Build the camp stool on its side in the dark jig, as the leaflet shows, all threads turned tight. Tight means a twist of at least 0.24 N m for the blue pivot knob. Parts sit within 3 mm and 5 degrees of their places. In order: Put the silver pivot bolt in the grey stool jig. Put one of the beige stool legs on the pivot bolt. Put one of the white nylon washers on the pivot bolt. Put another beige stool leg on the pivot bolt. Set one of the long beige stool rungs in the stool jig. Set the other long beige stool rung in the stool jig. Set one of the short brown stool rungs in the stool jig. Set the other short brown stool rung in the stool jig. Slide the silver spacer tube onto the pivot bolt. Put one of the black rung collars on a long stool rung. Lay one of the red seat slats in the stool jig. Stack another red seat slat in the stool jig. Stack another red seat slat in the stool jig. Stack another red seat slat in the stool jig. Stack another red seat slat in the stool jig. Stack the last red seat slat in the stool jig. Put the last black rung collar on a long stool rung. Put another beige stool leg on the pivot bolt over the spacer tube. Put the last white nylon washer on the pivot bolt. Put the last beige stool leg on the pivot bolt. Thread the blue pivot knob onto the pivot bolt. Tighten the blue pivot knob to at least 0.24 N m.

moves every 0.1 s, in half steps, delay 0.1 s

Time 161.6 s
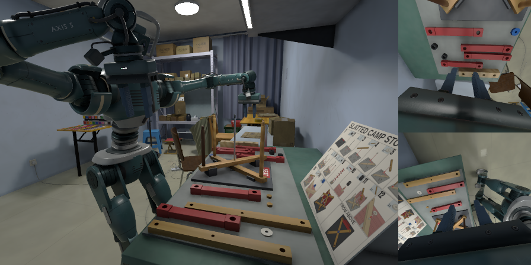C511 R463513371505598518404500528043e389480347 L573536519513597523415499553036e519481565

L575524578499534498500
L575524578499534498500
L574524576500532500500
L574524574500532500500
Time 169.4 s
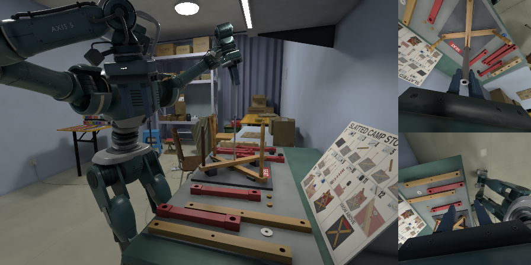C511 R463513371505598518404500528043e389480346 L542493464525597506479500598017e521454534

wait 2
L500508500
L500520500
L500536500
L500552500
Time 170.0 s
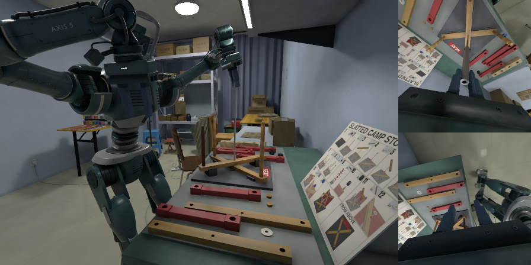C511 R463513371505598518404500528043e389480346 L542496464525597506479500598017e521455535

L500572500
L500586500e512528507
L500592500e512528505
L500596500e515532502
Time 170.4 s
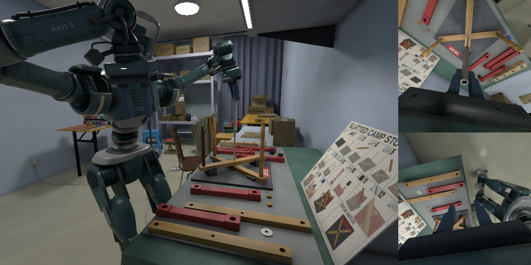C511 R463513371505598518404500528043e389480347 L542512464525597506479500598017e524460536

L500598500e516536499
L500596500e516536497
L498588501
L498578501
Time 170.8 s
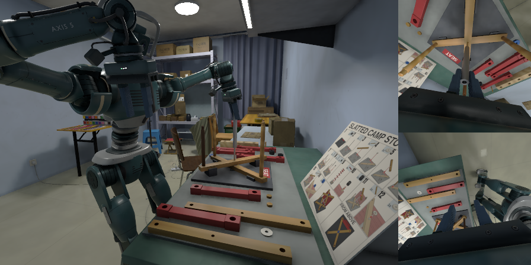C511 R463513371505598518404500528043e389480346 L542532464525597506479500598017e527467536

L500560500
L500544500
L500528500
L500516500
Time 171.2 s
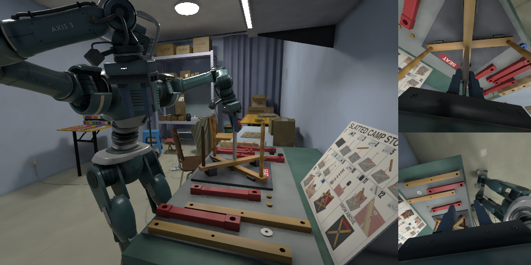C511 R463513371505598518404500528043e389480347 L541544464525597506479500598017e529473534

L500508500
L500502500500500500517
hold
hold
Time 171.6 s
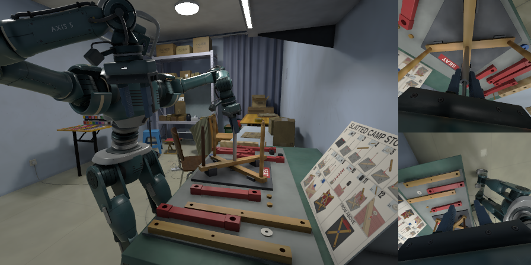C511 R463513371505598518404500528043e389480347 L541546464525597506479500598023e530474534

L500500500
hold
hold
L502492501500498500500
L506482505499496502500
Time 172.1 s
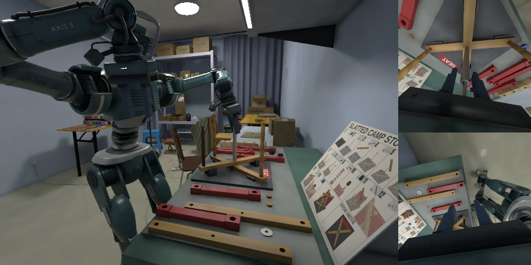C511 R463513371505598518404500528043e389480347 L541546464525597506479500598034e530474534

L514474511498488507500
L519474515498482509500
L525476522497476511500
L530478525494470514514
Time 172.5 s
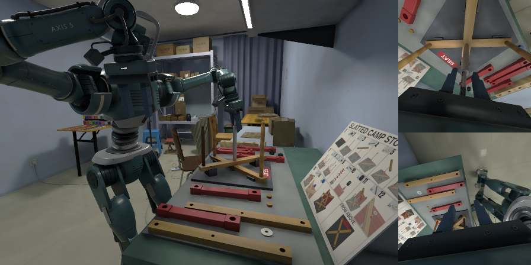C511 R463513371505598518404500528043e389480347 L544541466520598506471500596034e529473536

L535478527492466517500
L537480527492466517500
L536480525492466515500e495500518
L536480525490466515500e493496519
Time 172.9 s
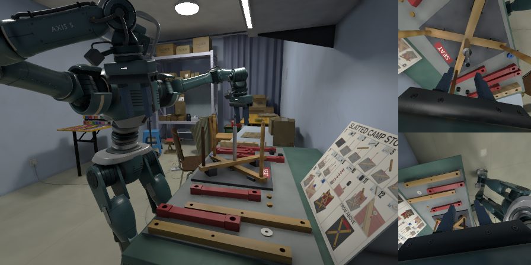C511 R463513371505598518404500528043e389480347 L551537472508600505450500587048e528474541

L536478525489466514500e494502521
L536480525489466512500
L536482525489466512500
L538482524487466512500
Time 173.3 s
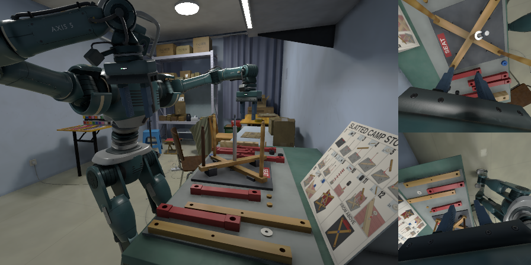C511 R463513371505598518404500528043e389480346 L559532477497600498430499571048e527474545

L538488524484466511500
L540492524484466509500
L540496522486466508500
L540500522486466508500
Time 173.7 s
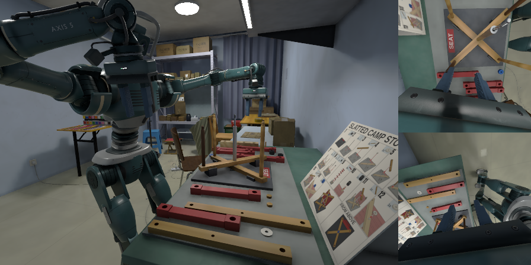C511 R463513371505598518404500528043e389480346 L567530482491599486414499551048e526477549

L542508521483466507500
L542518523483466505500
L542534523482466503500
L544548523482464503500
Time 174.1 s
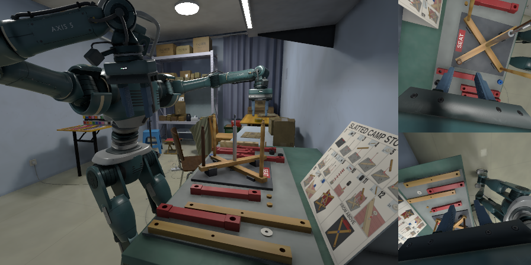C511 R463513371505598518404500528043e389480346 L576531487491596472404499528048e525480553

L544558523484464503500
L544562523484466501500e496524516
L546562522481466499500
L547562524483466499500
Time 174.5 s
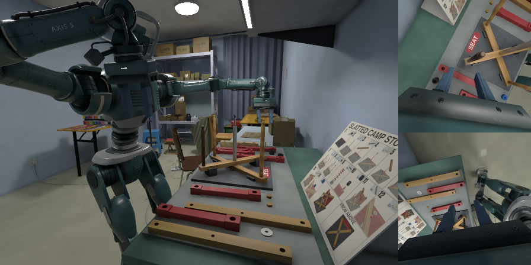C511 R463513371505598518404500528043e389480346 L585543492498591459400499503048e524486557

L547562524482466497500
L547560524482466497500
L547562526482464495500
L547562526484464494500
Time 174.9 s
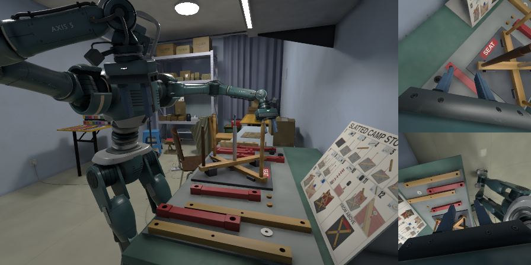C511 R463513371505598518404500528043e389480347 L595556497511585449403499478048e524493559

L549562525483466492500
L548560523483466492500
L547560524485466490500
L545556524486468489500
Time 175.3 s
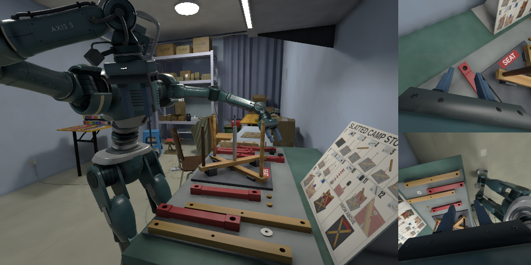C511 R463513371505598518404500528043e389480346 L605569503529578444411499454048e523501559

L538552524489472491500
L530544518491478492500
L522532512494484495500
L513520509497490497500
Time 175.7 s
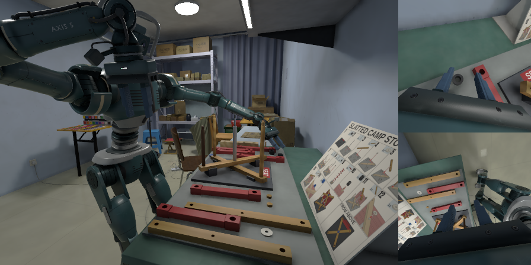C511 R463513371505598518404500528043e389480347 L613580507545571446423500437048e523509557

L506510505
hold
hold
hold
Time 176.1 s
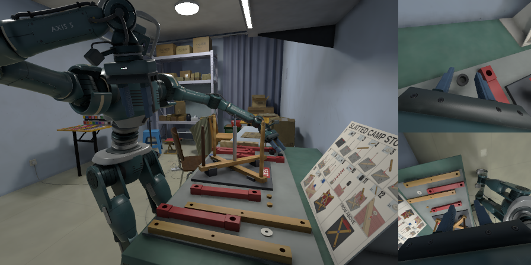C511 R463513371505598518404500528043e389480347 L615583509548569447426501433048e523511556

hold
L500504500
L500510500
L499520498
L500526500
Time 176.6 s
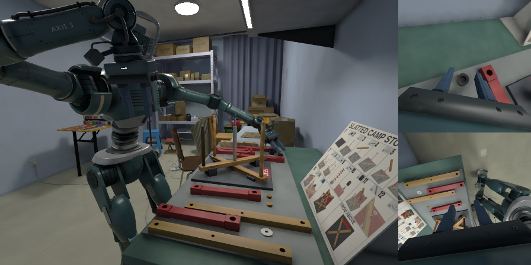C511 R463513371505598518404500528043e389480346 L615584509548569447426501433048e523512555

L500528500
L500526500
L500520500
L498514501
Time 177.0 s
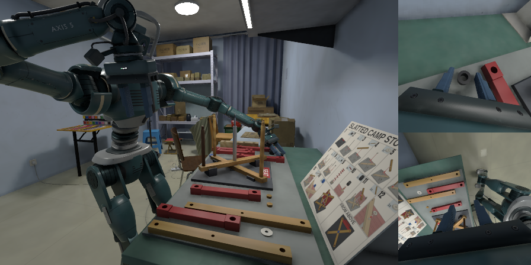C511 R463513371505598518404500528043e389480346 L615590509548569447425501433048e523516553

L500506500
hold
hold
L500500500500500500460
L500500500500500500460
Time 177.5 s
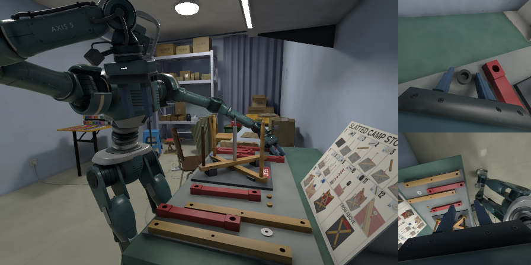C511 R463513371505598518404500528043e389480346 L614591509548570447425501433048e523517552

L500500500500500500460
L500500500500500500462
hold
hold
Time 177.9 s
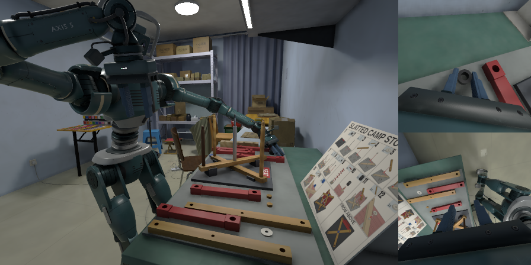C511 R463513371505598518404500528043e389480346 L614591509548569447425501433029e523517552

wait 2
L499490498
L498480492500502500500
L492460486500504500500
L484446475500508500500
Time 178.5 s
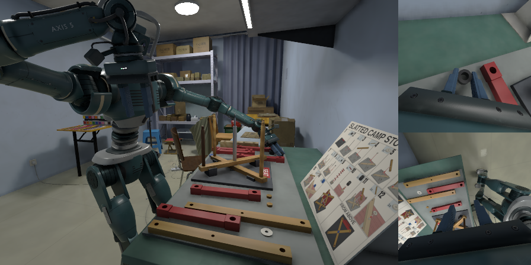C511 R463513371505598518404500528043e389480346 L614588508548569446425501434028e523516553

L475428464500510500500e500442529
L467418451500514500500
L463412446500516500500
L460412443501516502500
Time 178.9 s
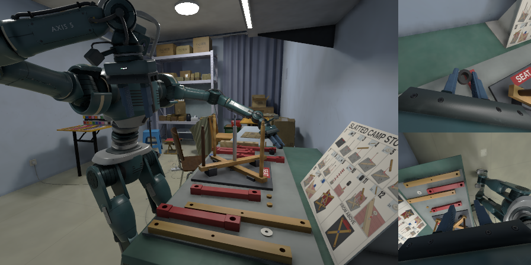C511 R463513371505598518404500528043e389480346 L609573499544569443420501440028e523504559

L460408441501516502500
L460408443500516500500
L460410443498516501500
L460412443498516501500
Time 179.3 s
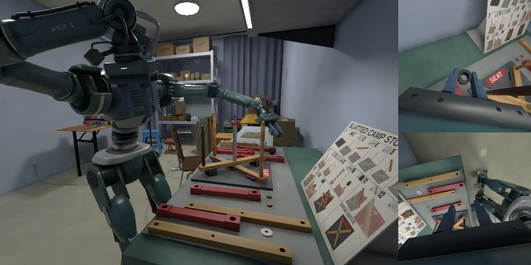C511 R463513371505598518404499528043e389480346 L600553487537569438414501450028e522494562

L462412440500518500500e502464493
L458416435500518500500e506464486
L451436425500520500500e510472478
L442456415500524500500e514480471
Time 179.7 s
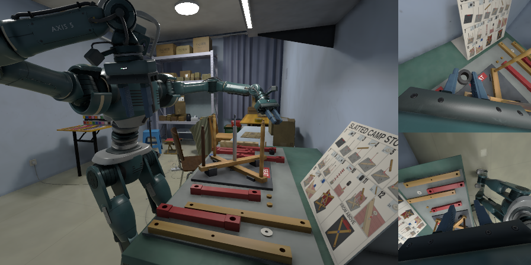C511 R463513371505598518404499528043e389480346 L592536473528569433408500461028e522487561

L438468410500526500500e518486463
L437474406498526501500e521488456
L435478406498526501500e520484453
L437476406500526500500
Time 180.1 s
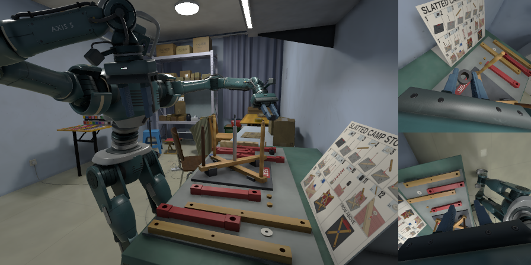C511 R463513371505598518404500528043e389480347 L579529454515569429402500479028e525483554

L438476408500526500500
L441478413500526500500
L449484425498522501500
L458488441498516501500
